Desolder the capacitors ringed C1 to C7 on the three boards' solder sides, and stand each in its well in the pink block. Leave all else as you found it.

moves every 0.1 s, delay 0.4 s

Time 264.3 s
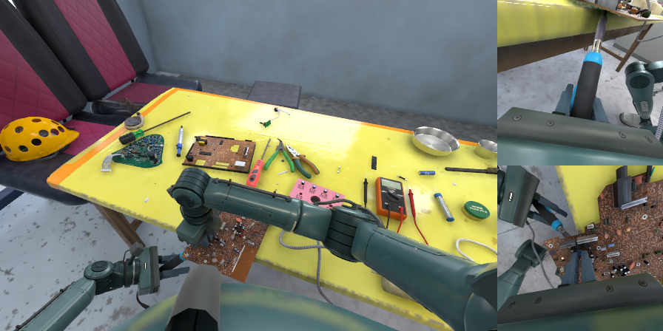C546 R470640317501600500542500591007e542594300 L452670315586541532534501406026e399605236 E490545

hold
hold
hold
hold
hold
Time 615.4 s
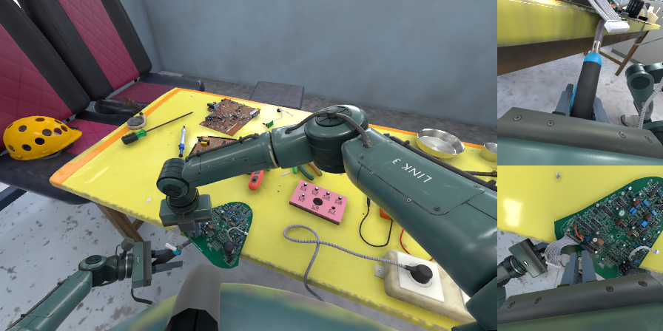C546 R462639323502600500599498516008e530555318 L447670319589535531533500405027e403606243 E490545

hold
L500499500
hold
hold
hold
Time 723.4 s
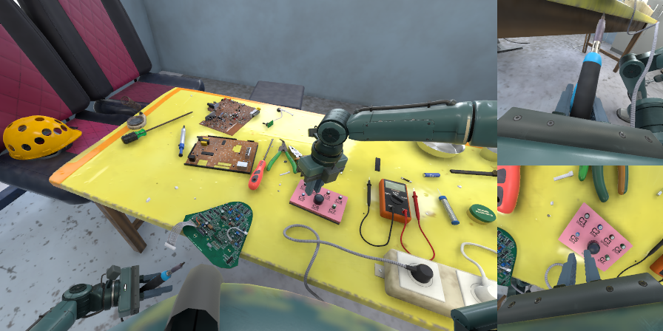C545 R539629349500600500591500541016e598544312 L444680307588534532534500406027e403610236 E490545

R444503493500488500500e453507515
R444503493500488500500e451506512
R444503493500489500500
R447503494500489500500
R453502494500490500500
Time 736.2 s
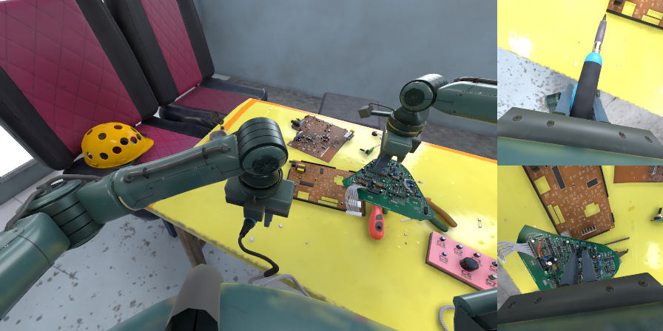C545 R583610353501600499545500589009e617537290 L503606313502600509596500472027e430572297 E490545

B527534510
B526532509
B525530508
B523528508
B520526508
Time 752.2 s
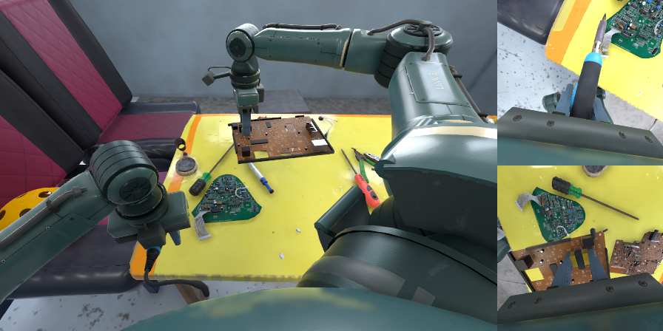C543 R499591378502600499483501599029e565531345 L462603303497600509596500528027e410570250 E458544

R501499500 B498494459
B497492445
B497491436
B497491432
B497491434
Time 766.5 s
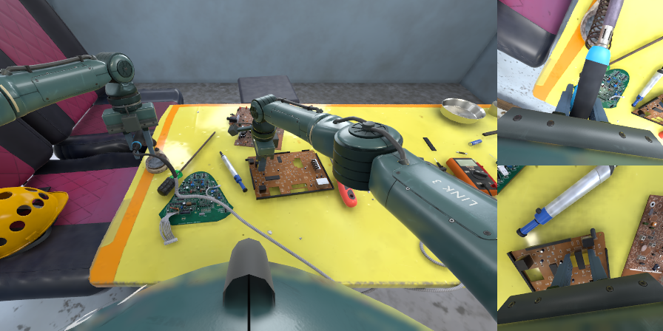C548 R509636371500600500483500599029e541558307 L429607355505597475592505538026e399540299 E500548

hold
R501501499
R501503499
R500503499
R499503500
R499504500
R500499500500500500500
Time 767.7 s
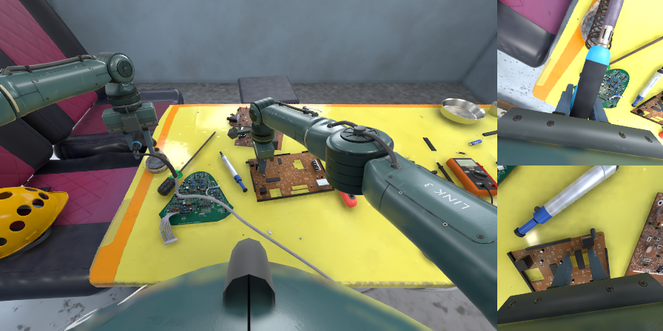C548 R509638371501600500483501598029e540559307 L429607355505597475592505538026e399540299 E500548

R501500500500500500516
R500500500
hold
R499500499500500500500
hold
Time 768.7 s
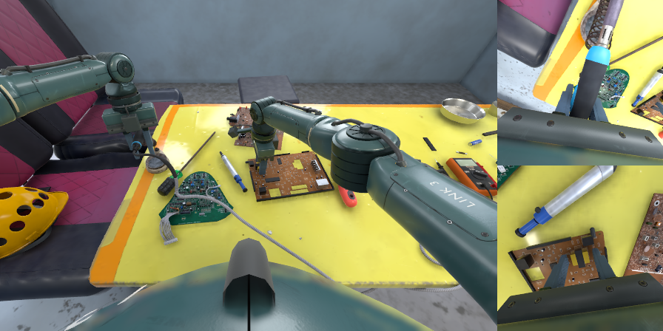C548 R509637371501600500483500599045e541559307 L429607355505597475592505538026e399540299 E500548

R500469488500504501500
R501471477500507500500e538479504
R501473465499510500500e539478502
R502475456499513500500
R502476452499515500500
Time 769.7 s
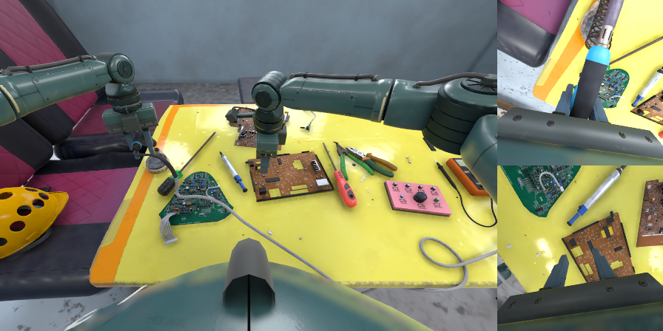C548 R513612347500600501510499599045e577543310 L432610356505597475593505537026e402542301 E500548

R498501447499514500500
R497503448499513500500
R497504451499512500500
R498504463499509500500
R498503476499506500500
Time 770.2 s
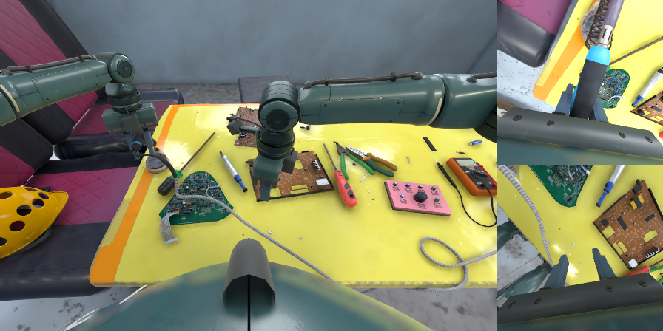C548 R513606319500600501537499593045e586539307 L433609356505597475593505537026e402542301 E500548

R499501488499503500500
Re499496501
hold
hold
hold
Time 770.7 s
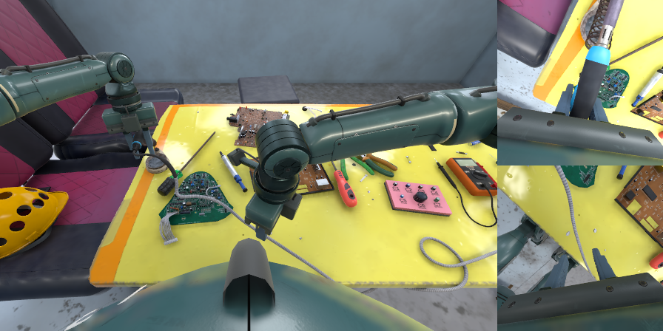C548 R512608302500600501550499587045e586541307 L432609356505597475593505537026e402542301 E500548

hold
hold
R500501501
hold
hold
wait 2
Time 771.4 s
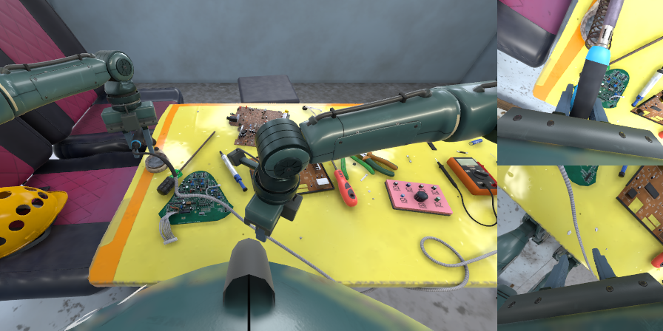C548 R509605301500600501549499587045e583537307 L429606355505597475592505538026e399539299 E500548

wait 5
R500504500
R500509500
R500516500
R500522501
R500525501
R500524501
R500518501
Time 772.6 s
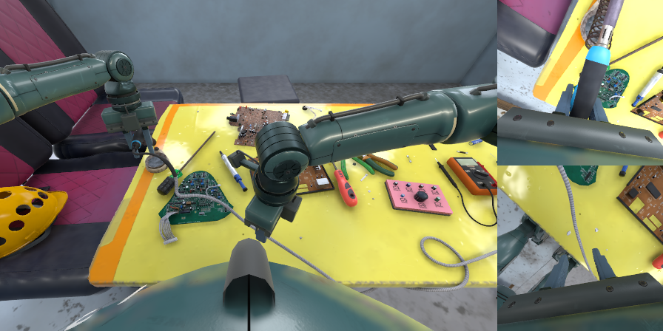C548 R512609302500600501550499587045e585540307 L432609356505597475593505537026e402542301 E500548

R500512500
R500506500
hold
hold
R500500500500500500460
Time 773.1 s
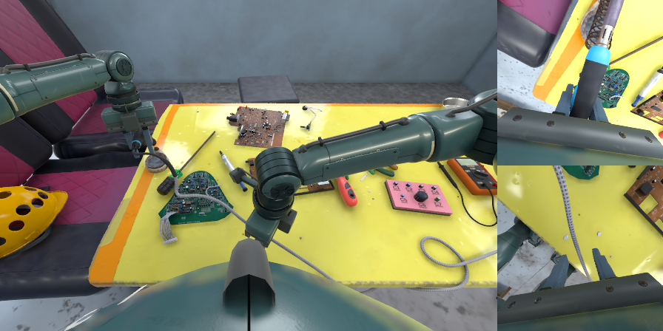C548 R509619302500600501549499587045e582545307 L429606355505597475592505538026e399539299 E500548

R500500500500500500460
R500500500500500500460
R500500500500500500467
hold
hold
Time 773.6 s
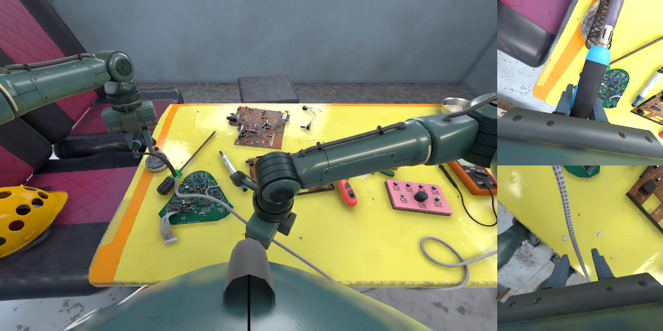C548 R509620302500600501549499587033e582546307 L429606355505597475592505538026e399539299 E500548

hold
hold
hold
hold
R501494500
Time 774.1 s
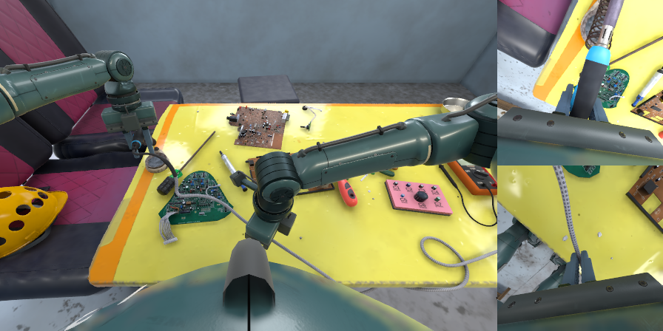C548 R509620302500600501549499587006e582546307 L429606355505597475592505538026e399539299 E500548

R502488500
R504478500
R505471500
R507465500
R507464500e509476497 Le500501500
R506463501
R504464502
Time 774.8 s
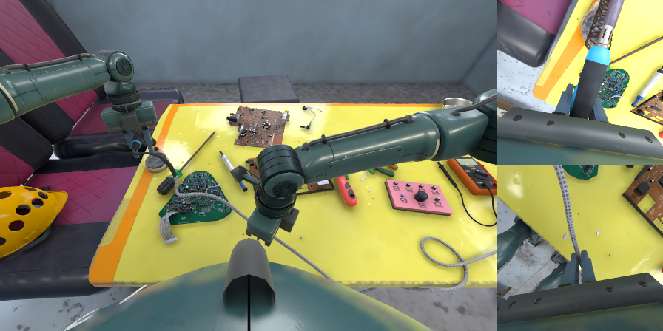C548 R510613302500600501549499587006e584541306 L429606355505597475592505538026e399539299 E500548

R501466504
R498468506
R496470507
R495471508
R495471508
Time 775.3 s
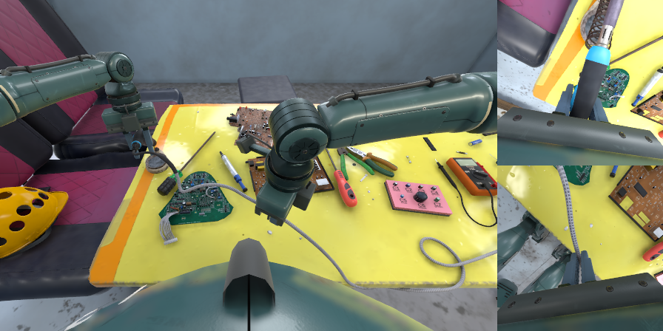C548 R516599303500600501550499587006e591534305 L433609356506597474593505537026e402543301 E500548

R495471507
R494472507e494485500
R495475507e495484499
R496482505
R498488503
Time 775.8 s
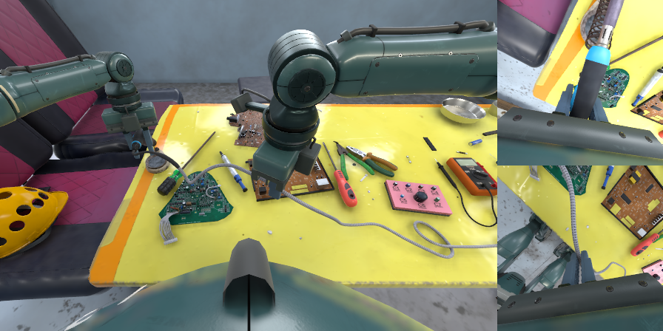C548 R511578307500600501549500587006e586523305 L429607355506597474593505538026e399540299 E500548

R499494502
hold
hold
hold
hold
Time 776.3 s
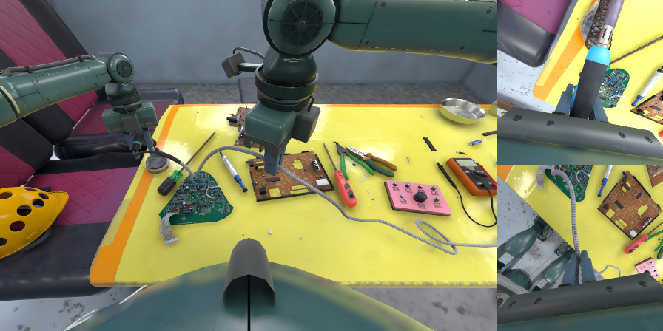C548 R509569310500600501549499587006e584518304 L429607355506597474592504538026e399540299 E500548

hold
hold
R500499500
hold
hold
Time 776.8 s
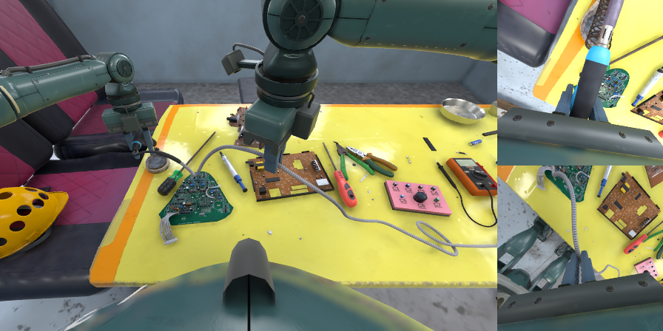C548 R509568310500600501549499587006e584518304 L429607355506597474593504538026e399540299 E500548

hold
hold
hold
L502497496
L504494490
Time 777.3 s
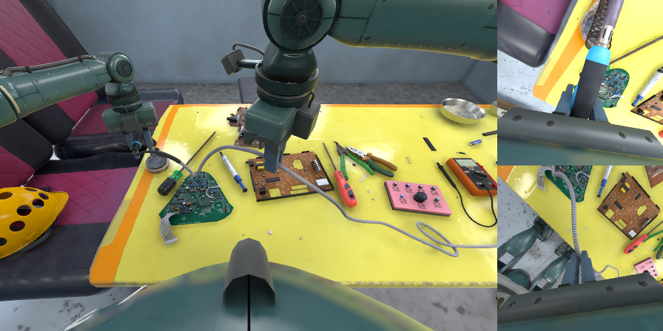C548 R509568310500600501549499587006e584518304 L429607355506597474592504538026e399540299 E500548

L506489483
L509485476
L511482472e482488487
L511482471e484488486
L510483474497500499500e489491490
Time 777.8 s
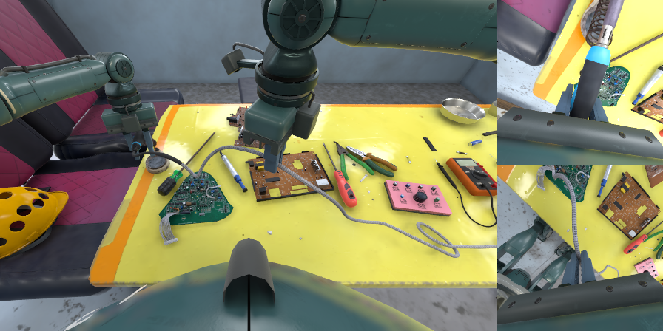C548 R509568310500600501549499587006e584518304 L430606352506597475593505538026e397540298 E500548

L508484478494500498500
L505485487490500496500
L502487496487500495500
L499490502485500494500
L498492505484500494500
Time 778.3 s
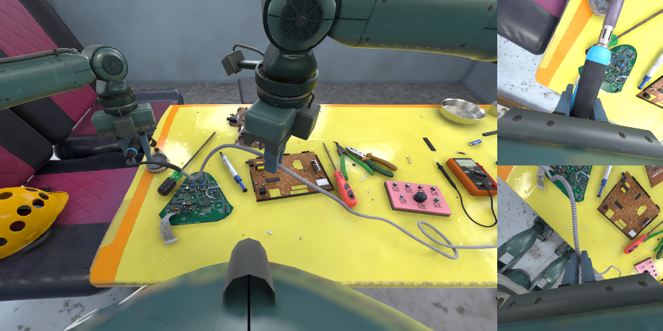C548 R512571311500600501550499587006e587520304 L439600340506596474593504537026e391537293 E500548

L497497508487500495500
L497501510491500496500
L497504508495500498500
L498504506
L499503503
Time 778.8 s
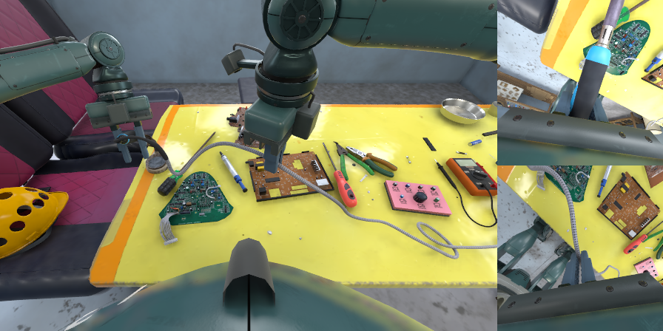C548 R509568310500600501549499587006e584518304 L436591337516585450593504536026e396537298 E500548

hold
hold
hold
hold
hold
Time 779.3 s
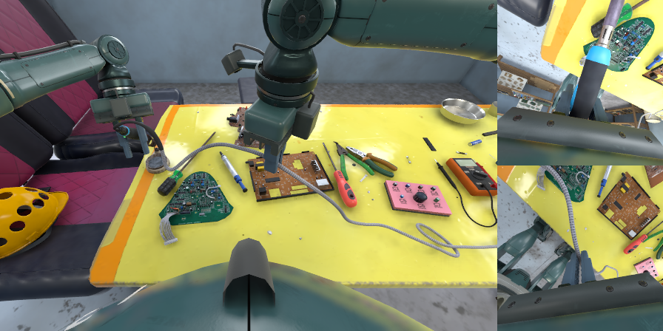C548 R509568310500600501549499587006e584518304 L435592340518581444593504536026e400538300 E500548

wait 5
L499501500
L499502500
L498504501
L498505501500499500500
L499505501
L499504501
L499504502
L498504503500500500500
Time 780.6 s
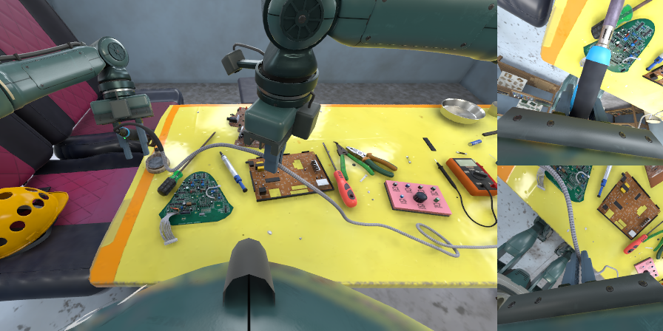C548 R509568310500600501549499587006e584518304 L435593340518581444593504536026e400539300 E500548

L498504504
L498504504
L499504504
L499503503
L499503503
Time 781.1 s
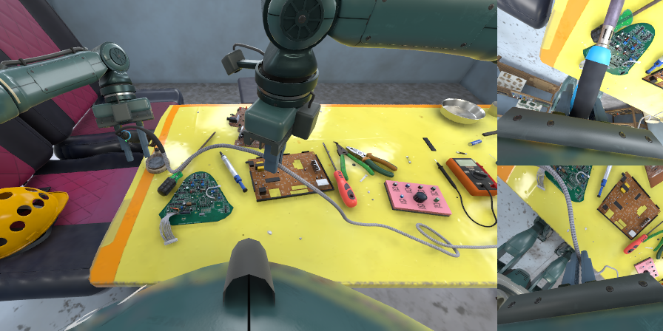C548 R509568310500600501549499587006e584518304 L434596341519581444593504536026e401540301 E500548

L499504504
L499504504
L498504504
L498503504
L499503504
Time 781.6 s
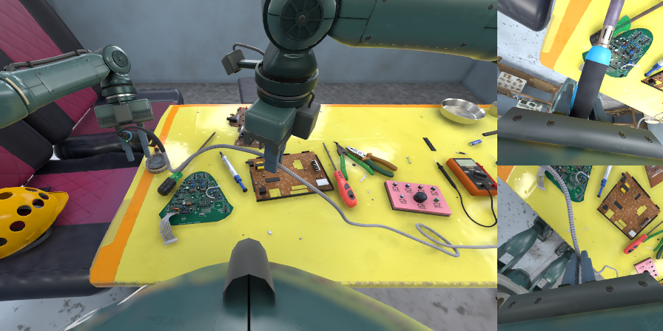C548 R509568310500600501549499587006e584518304 L433598343519581444593504536026e403541302 E500548

L499504504
L499504503
L498504503
L498504504
L499504504
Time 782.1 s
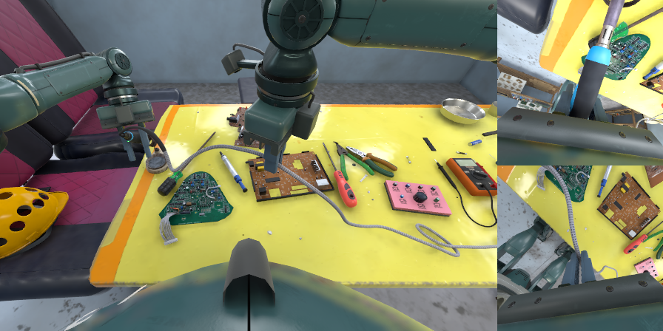C548 R509568310500600501549499587006e584518304 L432600345519581444593504536026e406543303 E500548

L499503504
L499503504
L499504503
L499504503
L498503504
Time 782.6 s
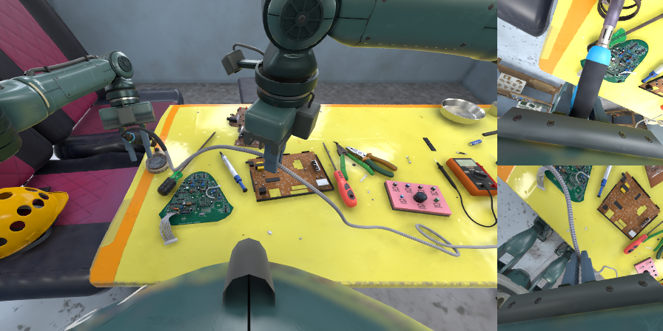C548 R509568310500600501549499587006e584518304 L432602347519581444593504536026e409544305 E500548

L498503504
hold
L500501501
hold
hold
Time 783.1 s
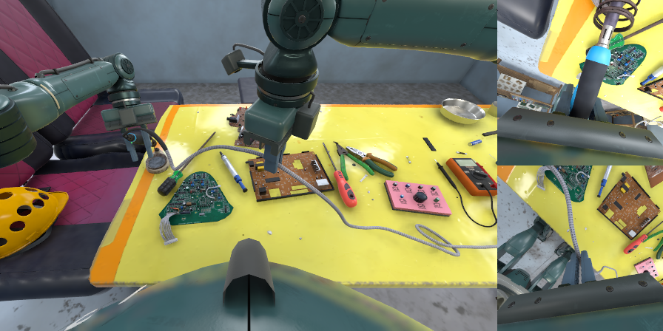C548 R509568310500600501549499587006e584518304 L431604349519581444593504536026e413546306 E500548

hold
hold
L500500500500500500507
hold
hold
L500500501
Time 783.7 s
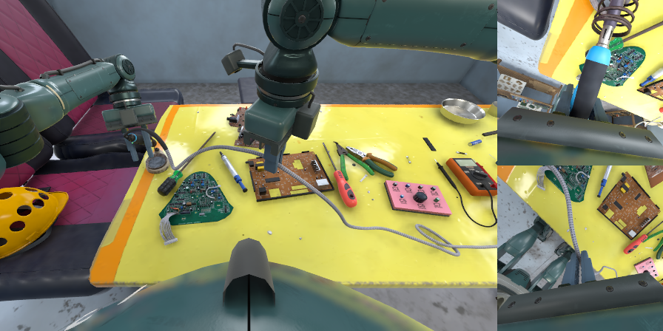C548 R509568310500600501549499587006e584518304 L431605349518581444593504536026e414546306 E500548

L499501501501500500500
L499501502503500501500
L499502502505500502500
L499502503506500502500
L499502504506500502500
L499502504506500502500
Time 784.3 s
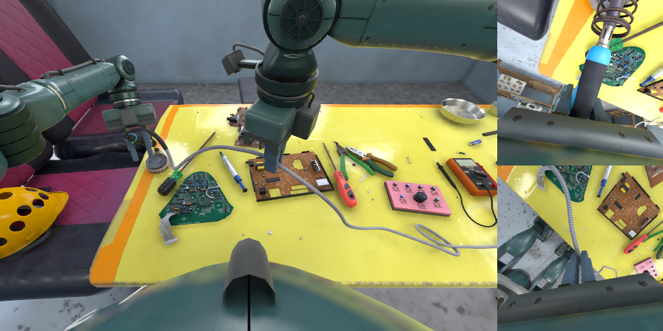C548 R509568310500600501549499587006e584518304 L431605350518581444593504536027e414546307 E500548

L499503504506500502500
L498503504506500502500e492493497
L498502504506500502500
L499502503506500503500
L499503503505500503500
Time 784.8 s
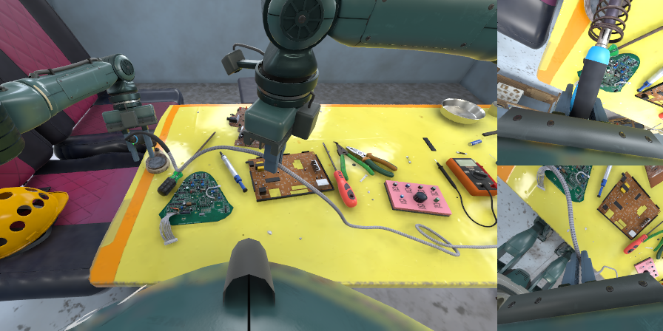C548 R509568310500600501549499587006e584518304 L430607351515587453593503536027e408544304 E500548

L499502504505500502500
L498502504505500502500
L499501502504500501500
hold
hold
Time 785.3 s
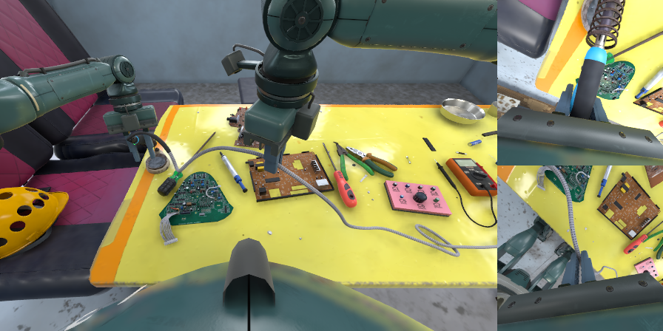C548 R509569310500600501549499587006e584518304 L430609353511592463593504536027e404542302 E500548

hold
L499501501
L499501502500500501500
L499501503
L499502503500500501500
L499503503
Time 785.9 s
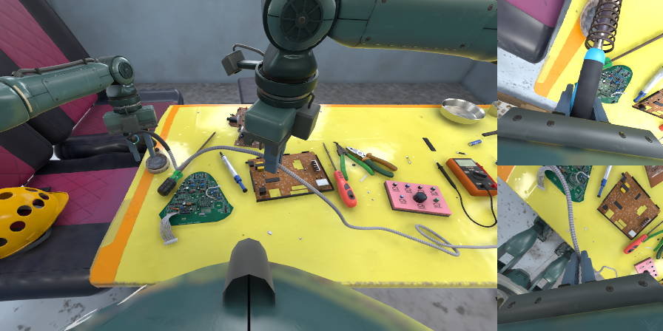C548 R509568310500600501549499587006e584518304 L429609354510594467593503536027e402542301 E500548

L499503504
L498503504
L498503504
L499503504
L499504504
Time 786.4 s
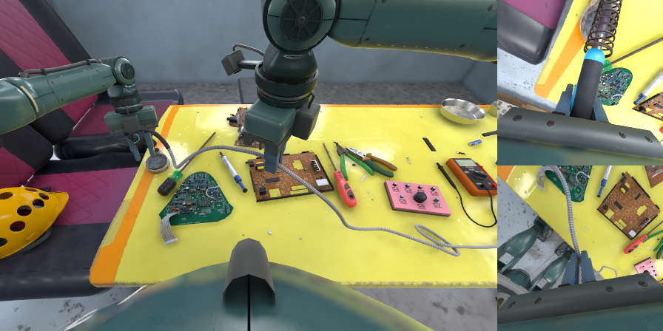C548 R509568310500600501549499587006e584518304 L429610356509594467593504536027e405543303 E500548

L498504503
L498504503
L500500500
L500499498500499500507
hold
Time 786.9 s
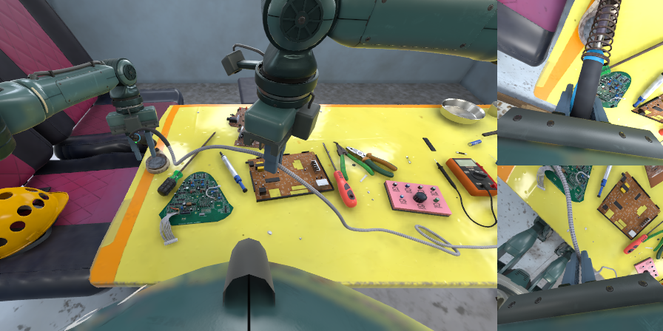C548 R509568310500600501549499587006e584518304 L428612358509594467593504536027e408544304 E500548

L500499500500500500500
hold
hold
hold
hold
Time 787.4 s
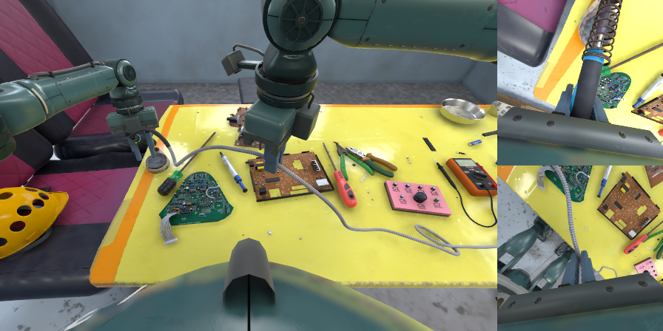C548 R509568310500600501549499587006e584518304 L428612358509594467593504536027e407544304 E500548

hold
L500499500
L501498501500501499500
hold
L501499502500501499500
L500500502
L500502503
L499503503
L500500500
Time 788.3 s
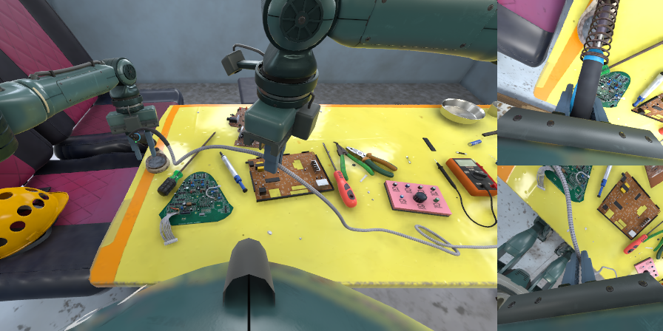C548 R509568310500600501549499587006e584518304 L428612358509594467594503535027e408544304 E500548

hold
hold
hold
hold
hold
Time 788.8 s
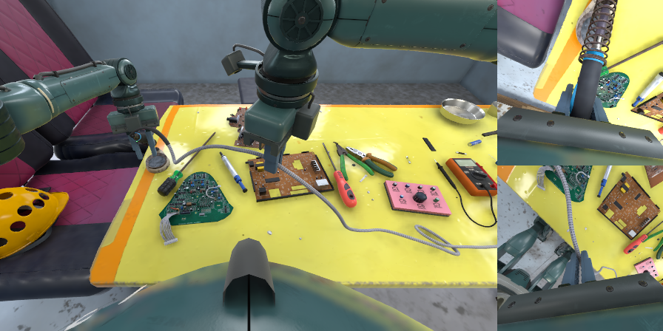C548 R512571311500600501550499587006e586520305 L431614360509594467594503534027e411547306 E500548

hold
L500499500
L500498500
L499497500
L499497501
L500498501500500499500
L500499501
L499501502
L499502503
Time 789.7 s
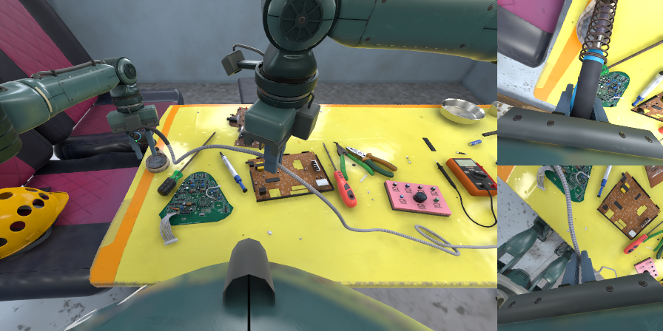C548 R509568310500600501549499587006e584518304 L428611359510594467594503535027e408544304 E500548

L498503504
L500500500
L501499498
hold
hold
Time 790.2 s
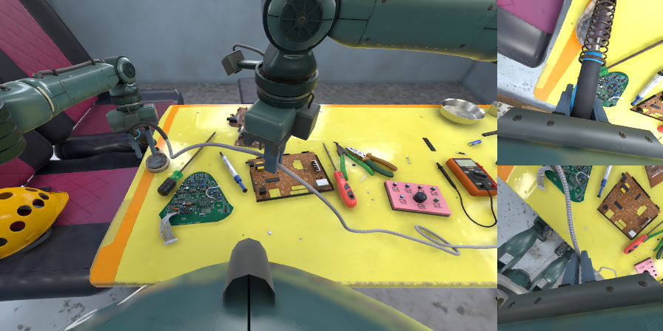C548 R512571311500600501550499587006e587520304 L431614361510594467594502534027e413547307 E500548

hold
hold
R500505502500499500500
R499511504500498500500
R499520506500497500500
R498527509500496500500
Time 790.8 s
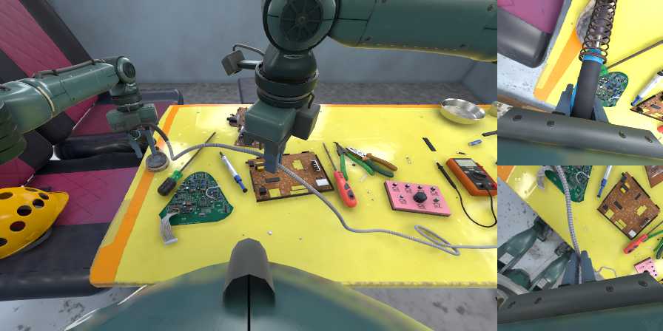C548 R509568310500600501549499587006e584518304 L428611359510594467594502535027e410544305 E500548

R498533511500495500500
R498535511500495500500
R499535511500495500500
R498535512501495501500e496518503
R498536512501494501500e497515502
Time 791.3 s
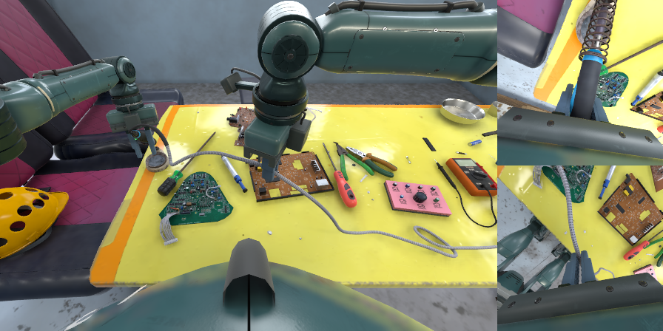C548 R511581314500600500545500589006e586525306 L431614361510594467594502534027e412547306 E500548

R498536511500494500500
R498536512500495500500
R499534512500495500500
R499534510501495500500
R499532508501496500500
